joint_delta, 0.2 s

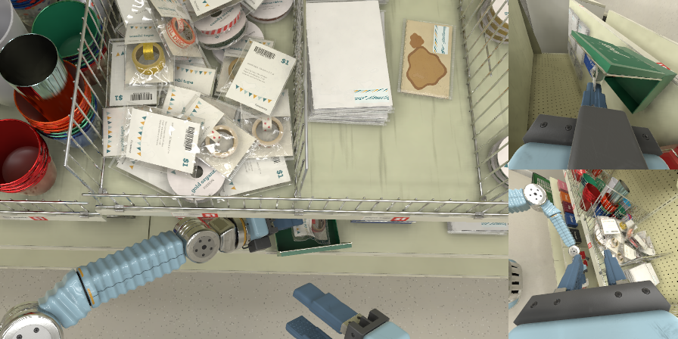R joints -112 29 -137 80 60 90 66, 406 -149 1078, 56 67 -49, 73 -13 67, 40. L joints 10 61 50 88 -19 14 -144, 613 -170 653, 28 -86 -42, -6 43 -90, 2. Torso joints 249. Camera 371 -88 1733, 31 0 -95, 2 -100 0

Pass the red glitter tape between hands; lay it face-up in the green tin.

R500500500501500500499500 L482510468499489484508502
